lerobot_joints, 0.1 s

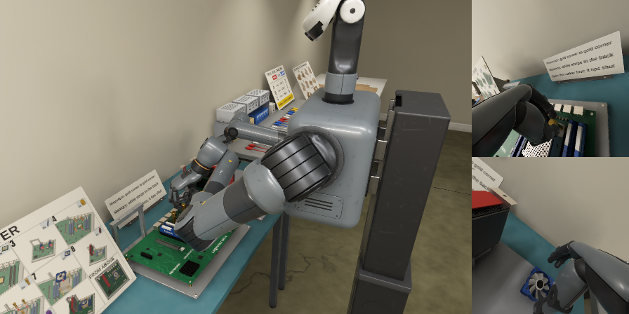R joints 7 43 -3 95 37 -61 11, 585 -442 54, 0 1 -100, 100 -5 0, 76, tips 17 0 123, 28 93 125, 6 93 125, -13 41 67. L joints 46 9 -67 90 12 -112 113, 517 -52 81, 0 1 -100, -75 -66 -1, 11, tips 17 -32 123, 25 -60 125, 6 -60 125, -13 -41 66. Torso joints 711. Base. Camera -33 741 702, 37 -83 -43, -91 -41 0
{"right_j1.pos": 6.7, "right_j2.pos": 42.6, "right_j3.pos": -2.8, "right_j4.pos": 94.5, "right_j5.pos": 36.8, "right_j6.pos": -61.5, "right_j7.pos": 11.3, "right_grip.pos": 79, "right_thumb_x.pos": 16.7, "right_thumb_y.pos": 0.5, "right_thumb_z.pos": 123.4, "right_index_x.pos": 27.8, "right_index_y.pos": 92.6, "right_index_z.pos": 124.9, "right_middle_x.pos": 5.6, "right_middle_y.pos": 92.8, "right_middle_z.pos": 124.5, "right_ring_x.pos": -13.1, "right_ring_y.pos": 40.6, "right_ring_z.pos": 67.0, "left_j1.pos": 46.2, "left_j2.pos": 9.2, "left_j3.pos": -67.4, "left_j4.pos": 90.0, "left_j5.pos": 11.8, "left_j6.pos": -112.4, "left_j7.pos": 113.2, "left_grip.pos": 12, "left_thumb_x.pos": 17.3, "left_thumb_y.pos": -32.2, "left_thumb_z.pos": 123.3, "left_index_x.pos": 24.7, "left_index_y.pos": -60.1, "left_index_z.pos": 124.7, "left_middle_x.pos": 5.6, "left_middle_y.pos": -60.2, "left_middle_z.pos": 124.8, "left_ring_x.pos": -13.1, "left_ring_y.pos": -40.6, "left_ring_z.pos": 66.4, "t1.pos": 710.9, "forward.pos": 0.0, "left.pos": 0.0, "turn_left.pos": 0.0}

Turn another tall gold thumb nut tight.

{"right_j1.pos": 6.7, "right_j2.pos": 42.6, "right_j3.pos": -2.8, "right_j4.pos": 94.5, "right_j5.pos": 36.8, "right_j6.pos": -61.5, "right_j7.pos": 11.3, "right_grip.pos": 79, "right_thumb_x.pos": 16.3, "right_thumb_y.pos": 0.5, "right_thumb_z.pos": 124.0, "right_index_x.pos": 27.7, "right_index_y.pos": 92.8, "right_index_z.pos": 124.9, "right_middle_x.pos": 5.6, "right_middle_y.pos": 93.0, "right_middle_z.pos": 124.5, "right_ring_x.pos": -13.2, "right_ring_y.pos": 40.6, "right_ring_z.pos": 67.0, "left_j1.pos": 46.0, "left_j2.pos": 9.9, "left_j3.pos": -67.8, "left_j4.pos": 90.9, "left_j5.pos": 11.7, "left_j6.pos": -111.7, "left_j7.pos": 112.3, "left_grip.pos": 5, "left_thumb_x.pos": 17.3, "left_thumb_y.pos": -34.5, "left_thumb_z.pos": 123.3, "left_index_x.pos": 24.7, "left_index_y.pos": -55.1, "left_index_z.pos": 124.7, "left_middle_x.pos": 5.6, "left_middle_y.pos": -55.2, "left_middle_z.pos": 124.8, "left_ring_x.pos": -13.3, "left_ring_y.pos": -40.8, "left_ring_z.pos": 66.0, "t1.pos": 710.9, "forward.pos": 0.0, "left.pos": 0.0, "turn_left.pos": 0.0}
